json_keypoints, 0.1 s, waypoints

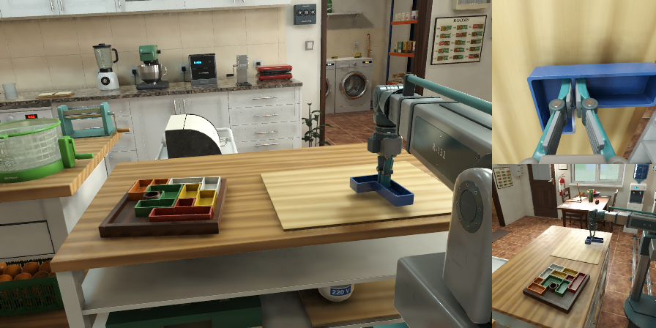R -64 -590 55, -1 0 -100, -6 100 0, 3. Base. Camera 403 307 453, -9 -94 -33, -99 12 -5
{"arm": {"points": [-62.9, -590.1, 175.0, -62.8, -601.4, 54.9, -64.3, -578.0, 55.0]}, "base": [0.0, 0.0, 0.000]}

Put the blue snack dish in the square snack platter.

{"arm": {"points": [-16.0, -589.7, 212.0, -14.1, -599.1, 92.0, -19.3, -579.8, 92.0]}, "base": [-0.1, 0.1, 0.000]}
